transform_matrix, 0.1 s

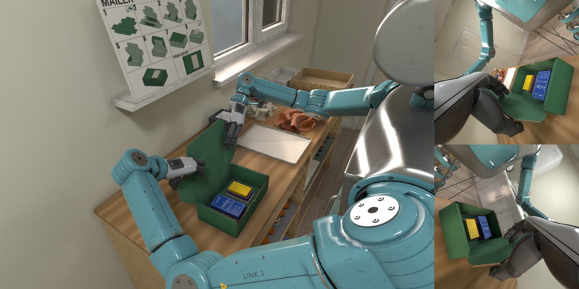R 541 -120 177, 21 37 -90, -50 84 23, 66, tips 15 6 124, 21 87 126, 4 87 126. L 532 122 178, 23 -36 -90, 44 87 -23, 65, tips 15 -6 124, 21 -87 126, 4 -87 126. Base. Camera 130 499 686, 49 -65 -58, -82 -57 -6
right matrix: -0.842 -0.497 0.209 0.541 -0.400 0.836 0.374 -0.120 -0.361 0.232 -0.903 0.177; gripper: 0.066; thumb: 0.015 0.006 0.124; index: 0.021 0.087 0.126; middle: 0.004 0.087 0.126
left matrix: -0.869 0.437 0.233 0.532 0.342 0.869 -0.358 0.122 -0.359 -0.231 -0.904 0.178; gripper: 0.065; thumb: 0.015 -0.006 0.124; index: 0.021 -0.087 0.126; middle: 0.004 -0.087 0.126
base: 0.000 0.000 0.000

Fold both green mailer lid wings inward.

right matrix: -0.892 -0.360 0.274 0.538 -0.266 0.907 0.327 -0.120 -0.366 0.219 -0.904 0.177; gripper: 0.067; index: 0.021 0.088 0.126
left matrix: -0.905 0.297 0.304 0.528 0.202 0.930 -0.306 0.121 -0.374 -0.216 -0.902 0.178; gripper: 0.066; middle: 0.004 -0.086 0.125
